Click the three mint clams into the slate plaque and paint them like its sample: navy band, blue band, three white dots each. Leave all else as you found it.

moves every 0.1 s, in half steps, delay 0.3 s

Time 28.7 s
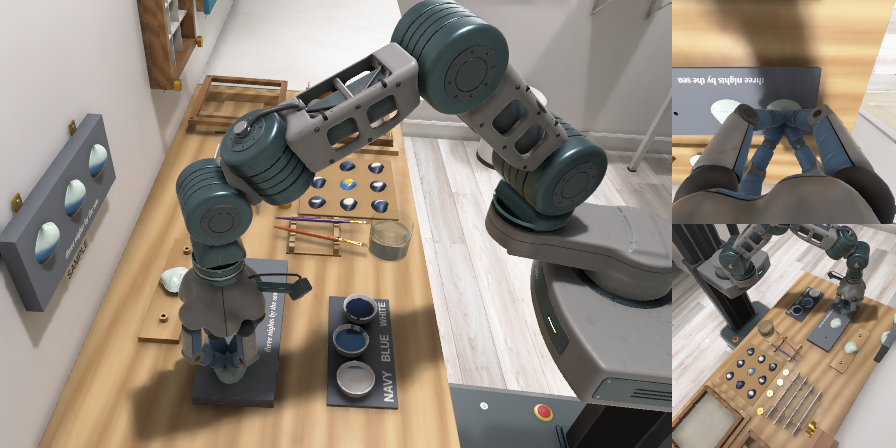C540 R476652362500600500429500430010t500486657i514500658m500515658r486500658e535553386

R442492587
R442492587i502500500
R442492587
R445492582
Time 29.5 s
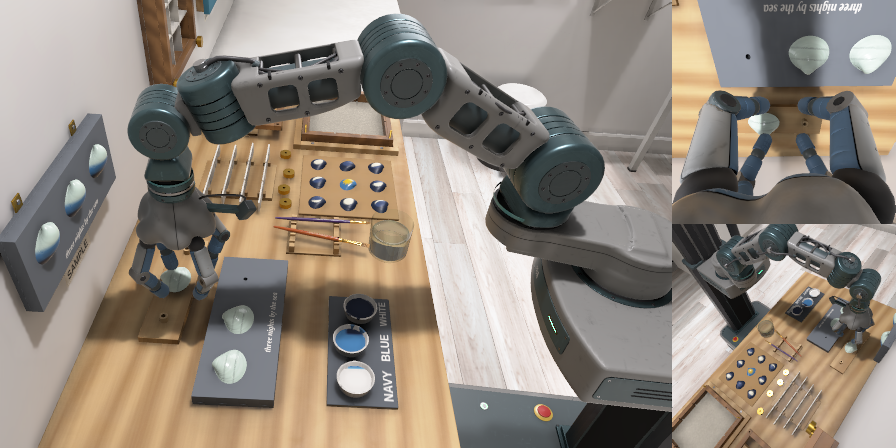C540 R454648394500600500428500430058t500461657i538500658m500539658r461500658e524565400

R499500498
hold
hold
hold
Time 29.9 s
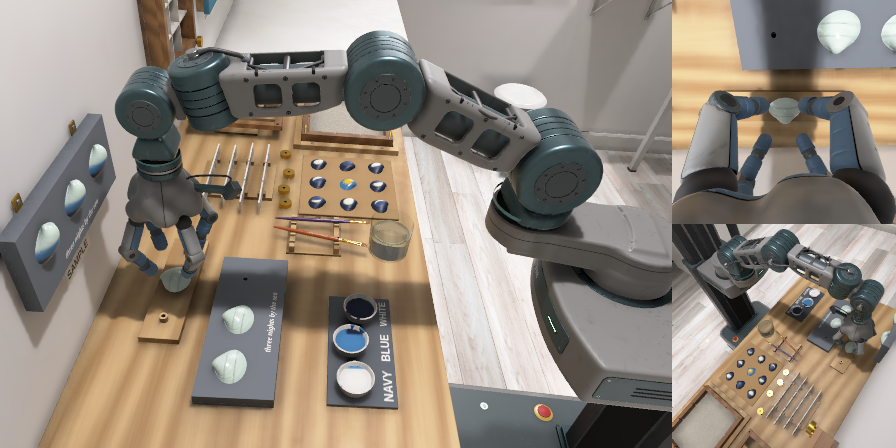C540 R450647401500600500428500431058t500461657i538500658m500539658r461500658e521570403

hold
R500516500
R500534500
R500544500
R500544500
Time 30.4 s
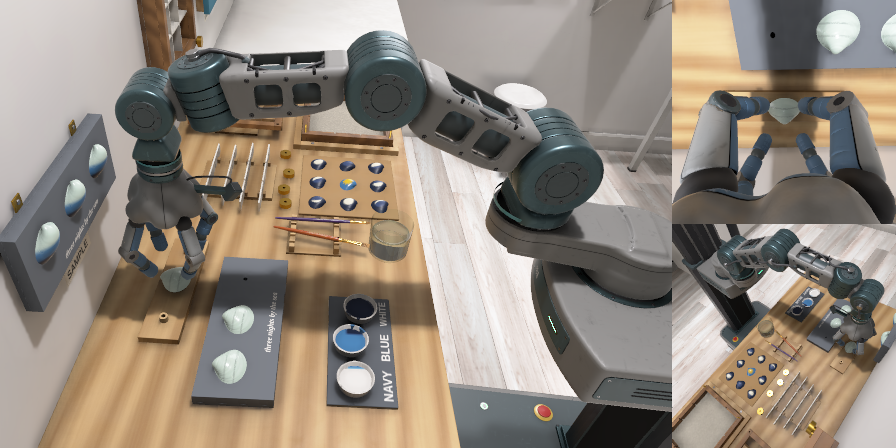C540 R450647401500600500428500431058t500461657i538500658m500539658r461500658e521570403

R502536499
R500526500
R500512500
R500504500500500500500
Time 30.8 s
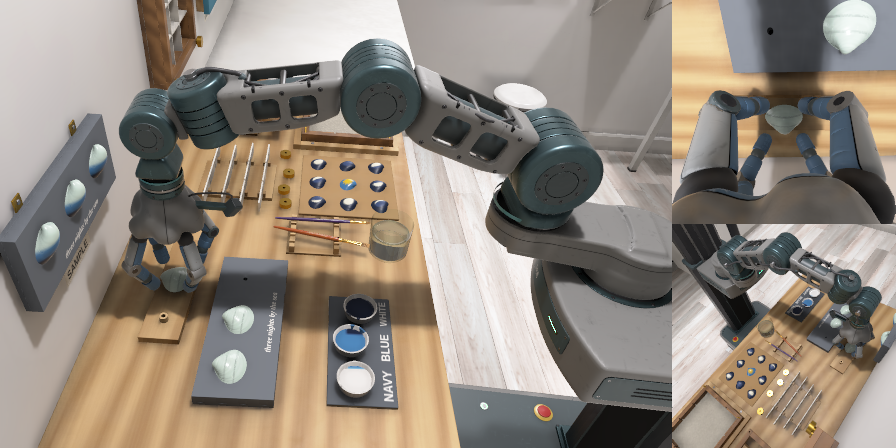C540 R450656401500600500428500431058t500461657i538500658m500539658r461500658e520573403

hold
Rt500505500i494500500m500494500r506500500
hold
Rt500505500i494500500m500494500
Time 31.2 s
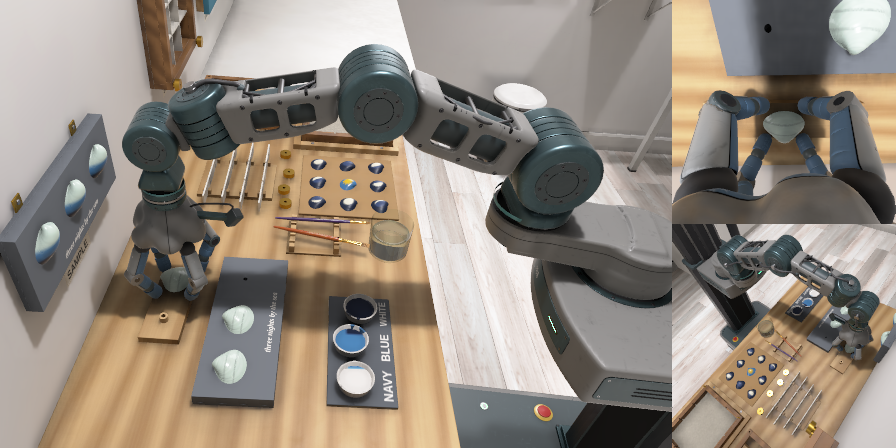C540 R450659401500600500428500431058t500461657i538500658m500539658r461500658e519574403

Rt500505500i494500500m500494500r506500500
Rt500505500i494500500m500494500r506500500
Rt500505500i499500500m500498500r501500500
Rt500502499i494500498m500494498r505500498
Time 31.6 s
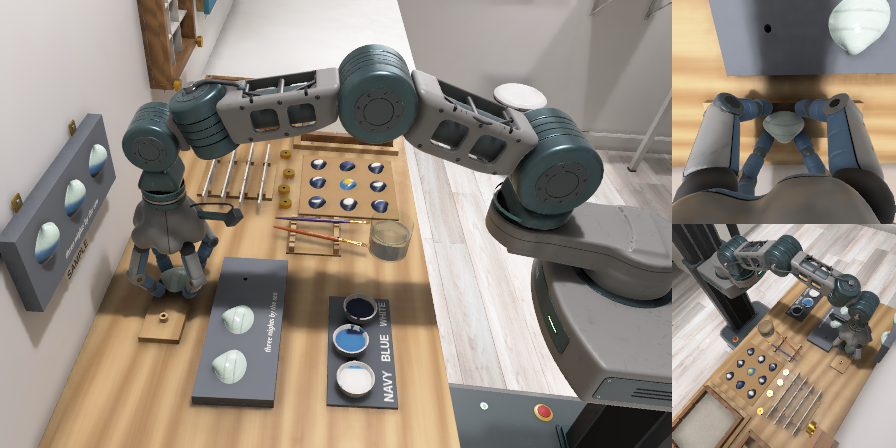C540 R450659401500600500428500431047t500467657i533500658m500533658r467500658e519574403

Rt500505498i489500496m500489496r510500496
Rt500505497i489500495m500488495r511500495
Rm500489496r510500496
Ri490500496m500490496
hold
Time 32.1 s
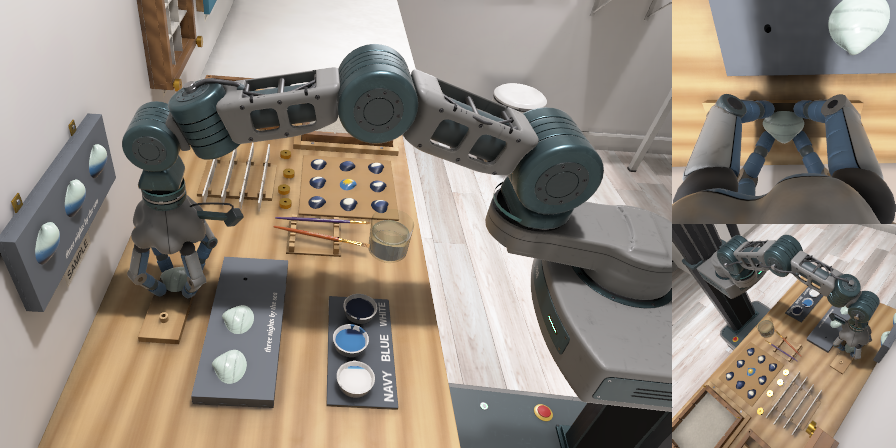C540 R450659401500600500428500431043t500469658i531500658m500531658r468500658e519574403

hold
R500486500
R502472501
R513456501
R528450503
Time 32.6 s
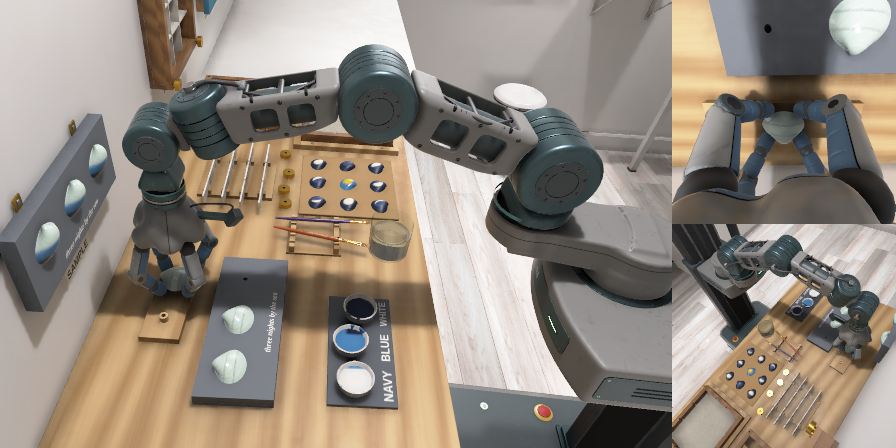C540 R450659401500600500428500431042t500469657i531500657m500530657r469500657e519574403

R555464506
R579488510499498498500
R590504512e557434527
R587512510499498498500
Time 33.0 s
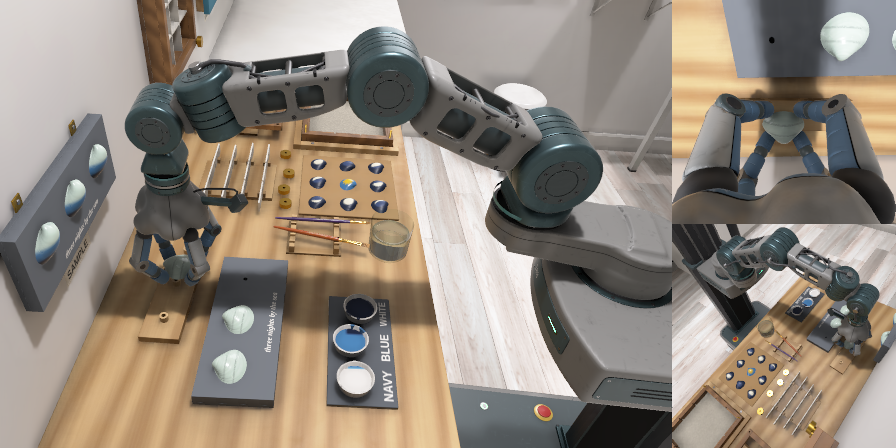C540 R453651401499600500428500431042t500469657i531500657m500530657r469500657e523567404

R573514510
R553510505
R528506503
R511502501
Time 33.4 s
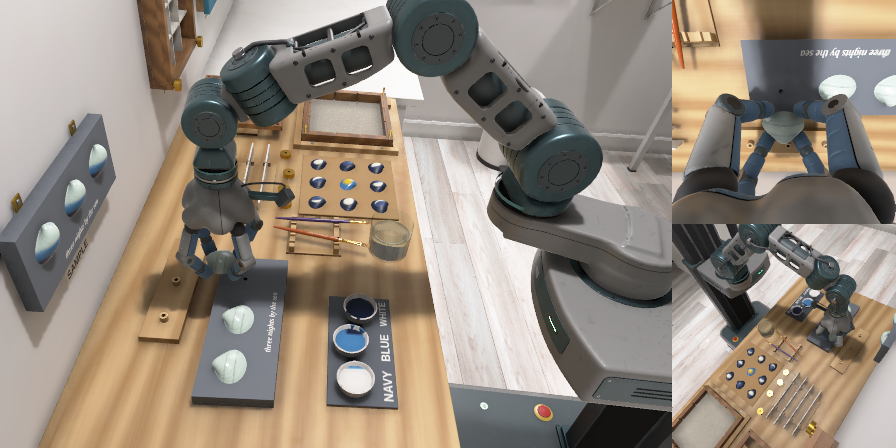C540 R470651403499600500429500430042t500469657i531500657m500530657r469500657e534552409

hold
hold
hold
R500514500500498500500
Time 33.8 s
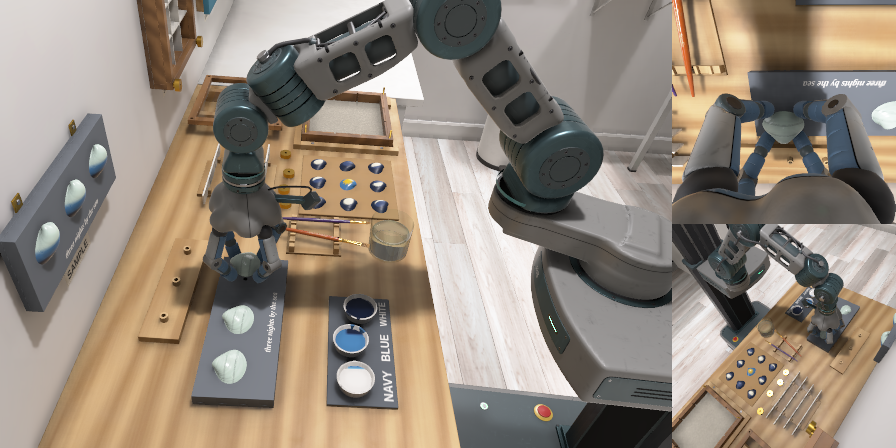C540 R477652404500600500429500430042t500469657i531500657m500530657r469500657e538549410

R499528498500496500500
R499528498
R499518498t500504499i493500498m500493498r507500498
Rt500501499i498500499m500498499r502500499
Rt500499500i501500500m500501500r499500500
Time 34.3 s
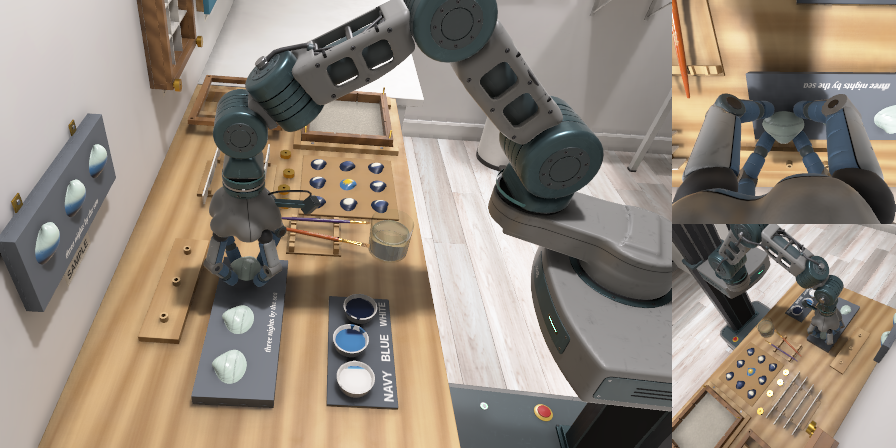C540 R477655404500600500430500429042t500469657i531500657m500530657r469500657e537550410

Rt500497500i503500500m500503500r497500500
R500502500t500495500i504500500m500505500r495500500
Rt500496500r496500500
Rt500499500i503500500
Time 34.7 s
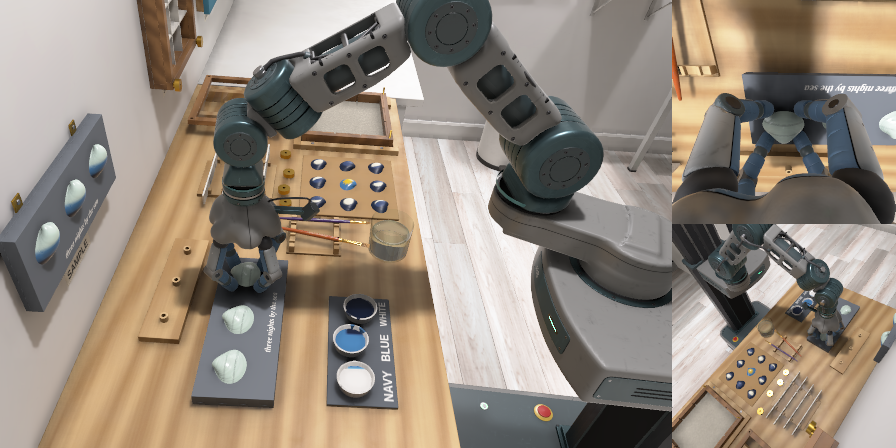C540 R477657404500600500430500429044t500468657i532500657m500531657r468500657e536551409

Ri503500500m500503500
Rr498500500
Ri501500500
Rr498500500
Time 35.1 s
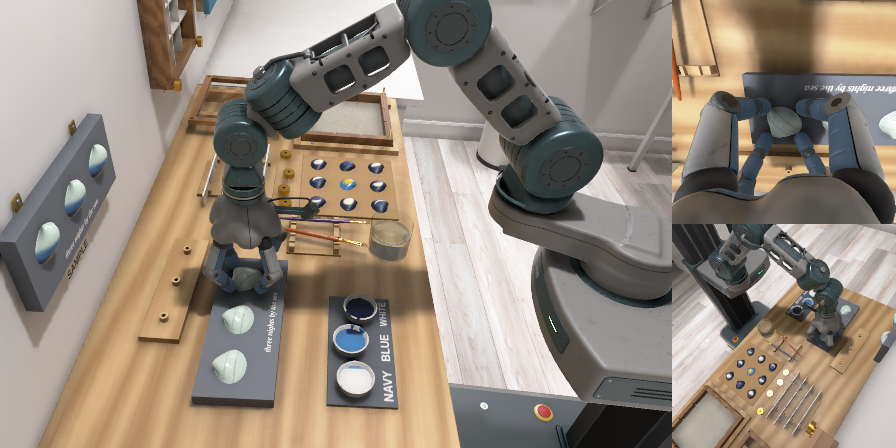C540 R477657404500600500430500429052t500464657i535500657m500535657r464500657e536551409

Rm500501501r498500500
hold
R500498500t500504501i495500501m500496501r504500501
R500488500500504500500t500510500i489500500m500489500r511500500
R500480500500510500500t500510500i489500500r511500500
R498482501500516500500t500505500i494500500m500494500r505500500
R498492501502520499500t500503500i497500500m500496500r505500500
R498498501502522499500t500503499i495500498m500494498r505500498
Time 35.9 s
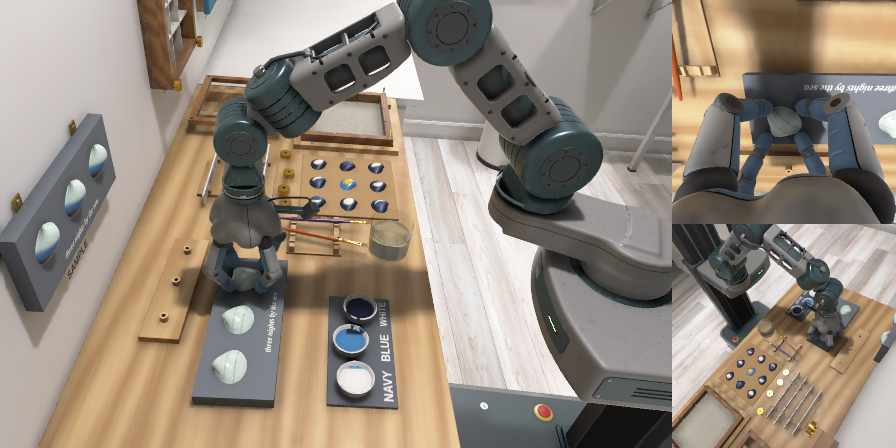C540 R477656404500600500429500429045t500469657i532500658m500532658r466500658e537550409

R500498500500524500500t500510495i483500492m500483492r516500493
R500498500500524500500t500503499i495500498m500495498r504500498
R498498501500522500500t500497502i504500502m500505502r497500502
R498498501500522500500r493500504
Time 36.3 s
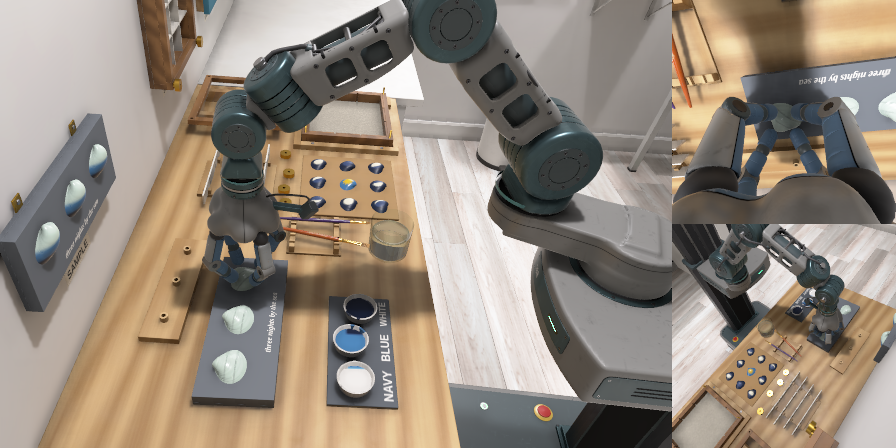C540 R477654404500600501420501440030t500476657i525500657m500524657r474500657e537549409

R499498502500522500500
R498498501500522500500
R498498499500522500500
R500498500500524500500
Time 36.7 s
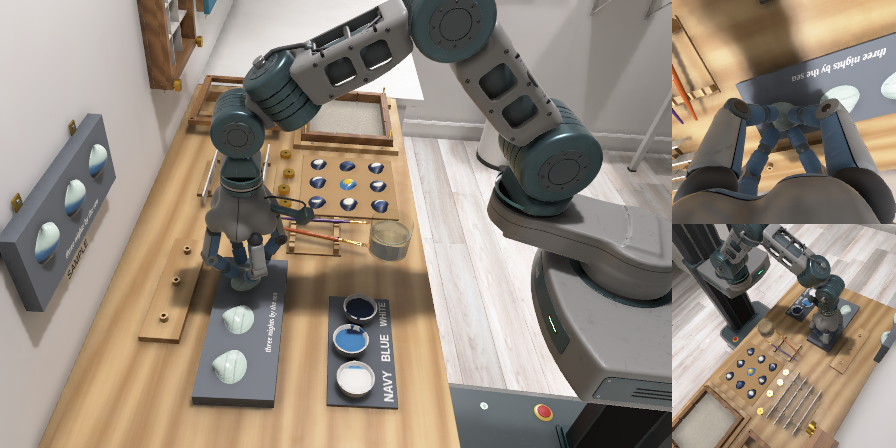C540 R477654404500600500411500455027t500477657i522500656m500522656r477500656e537549409

R501498502500524500500
R498498501501522502500
R498498501500522500500
R498498501500520500500
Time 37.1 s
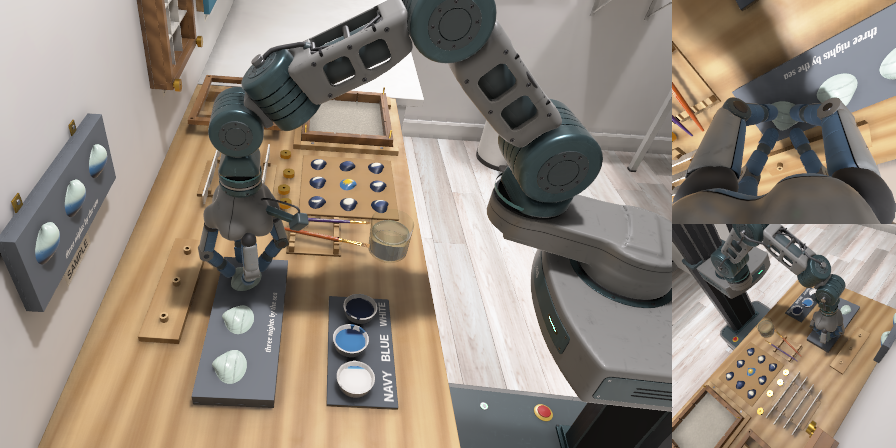C540 R477653404500600500404501471030t500476658i524500657m500524657r476500657e537549408

R498500501500516500500
R500500500500510500500
hold
hold
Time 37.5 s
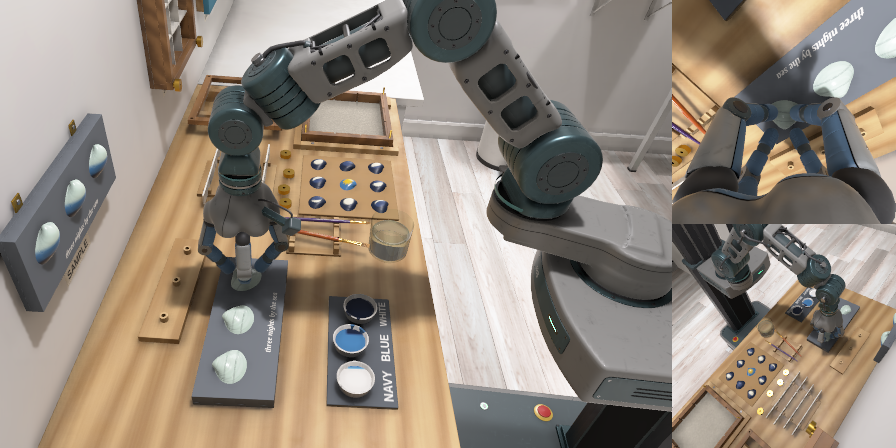C540 R476653404500600500401500487030t500476658i524500657m500524657r476500657e537549408

Rt500505500i496500500m500495500r505500500
hold
Rt500501500i499500500m500499500r501500500
Rt500509496i487500494m500487494r513500494
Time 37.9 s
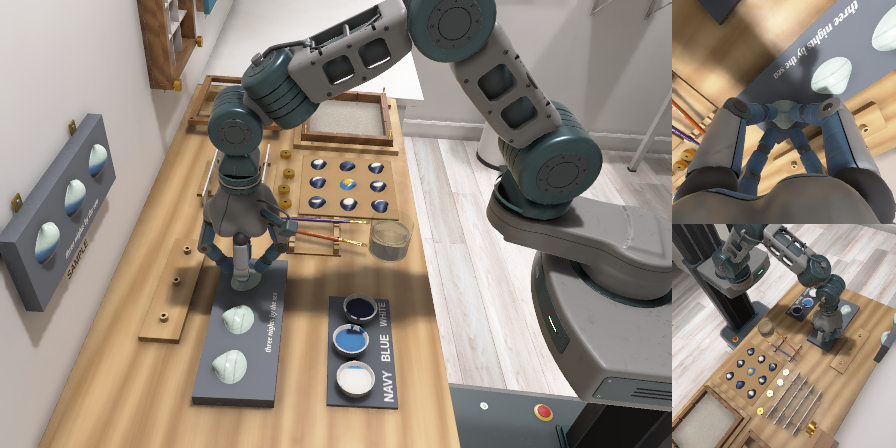C540 R476653404500600500400500491030t500476658i524500657m500524657r476500657e537549408

R500502500t500501500i499500500m500499500r501500500
R500510500t500507497i490500495m500489495r511500495
R500516500t500511494i484500491m500483491r517500491
R500512500500492500500t500497501i504500502m500504502r496500502
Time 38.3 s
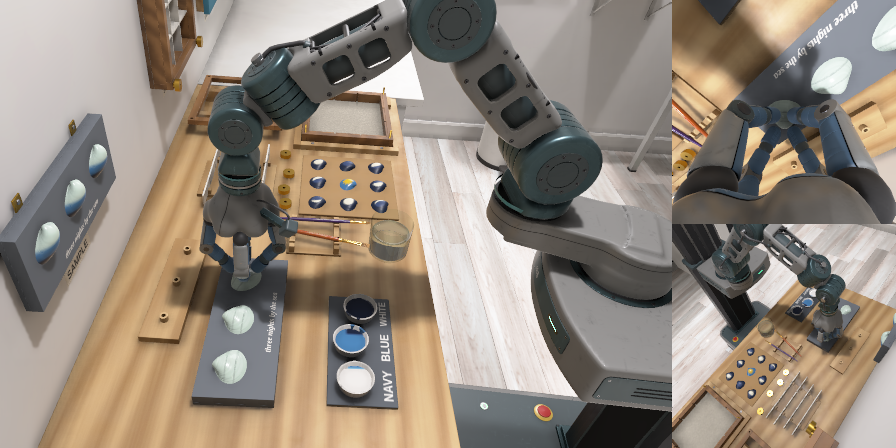C540 R476653404500600500400500491020t500481657i519500656m500519656r481500656e537549408

R502506499500486500500
R502506499500482500500
R500506500500482500500m500508504
R500504500m500506504r498500501
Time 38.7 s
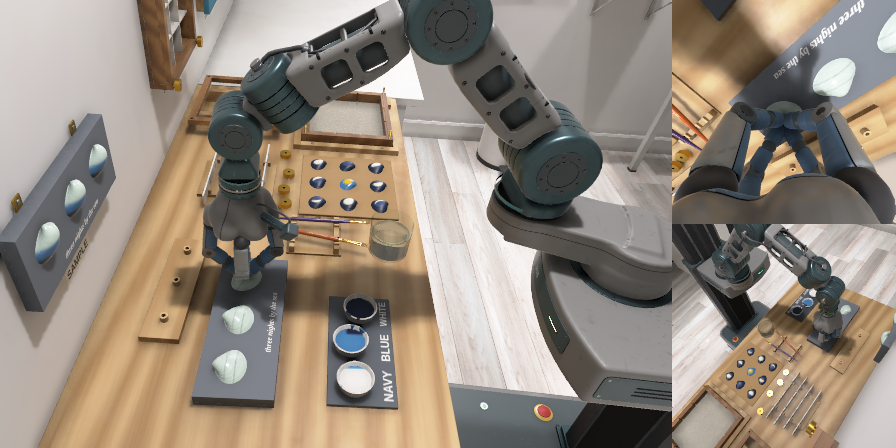C540 R476655404500600500401500488008t500485655i513500654m500512654r487500654e536549408

R500500500500496500500m500505503
Rm500504502r498500501
Rr498500501
hold
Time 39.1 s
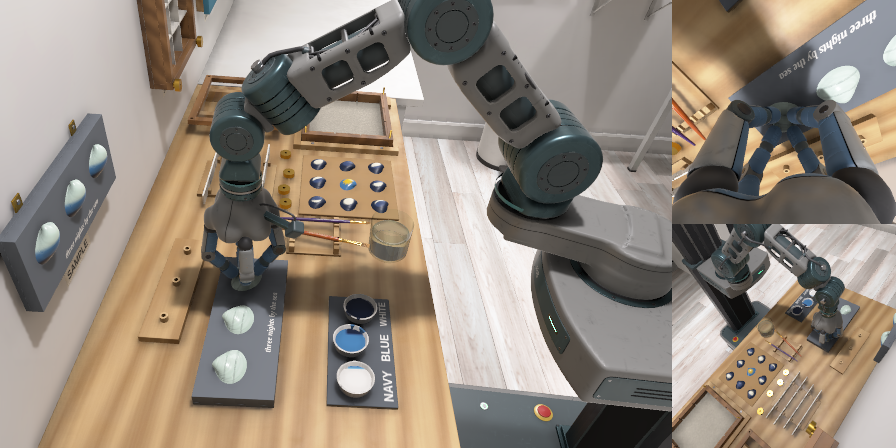C540 R476655404500600500402500478020t500481657i519500657m500520658r482500657e536550408

R500502500499492498500m500500499r498500501
R500502500499484498500m500498499
R500502500500482500500m500497499
R499500498500482500500m500497499r497500501
R499500498500480500500
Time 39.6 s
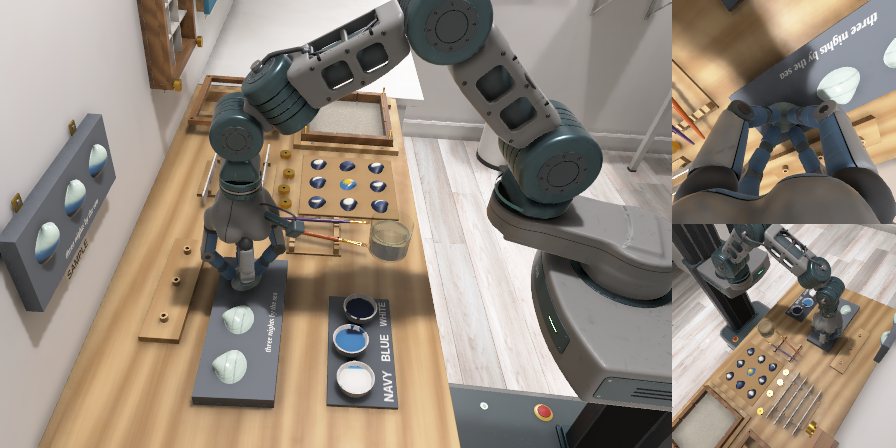C540 R476655404500600500403500476023t500481657i519500657m500522659r481500657e536550408

R500502500500480500500m500497499
R500502500500482500500
R500502500500482500500m500498499
R500500500500480500500m500498499r499500501
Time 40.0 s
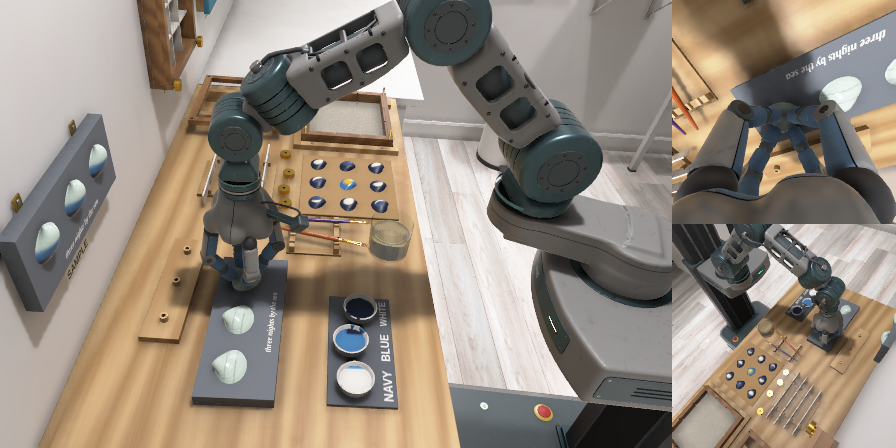C540 R476655404500600500407500462021t500481657i519500657m500520658r480500657e536550408

R500500500500480500500
R500502500500482500500
R500502500500482500500
R500500500498480501500
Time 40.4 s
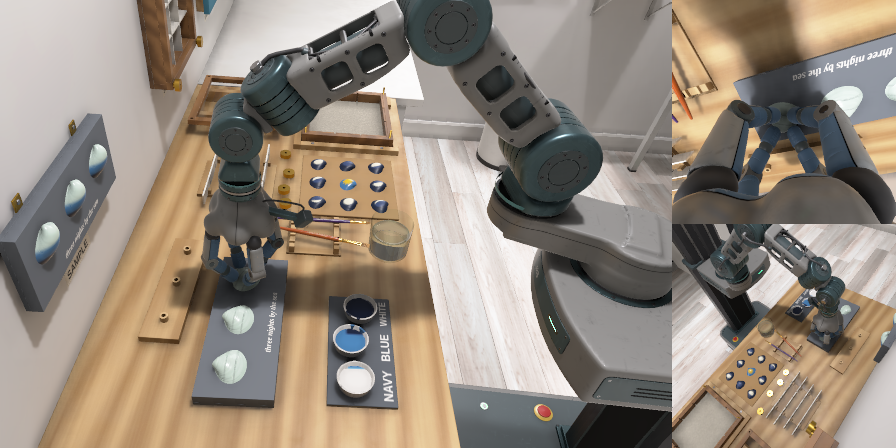C540 R476655404500600501414500449020t500481657i519500657m500520658r480500657e536550408

R500500500498480501500
R500502500500482500500
R500500500500486500500
R500492500500492500500r500500501
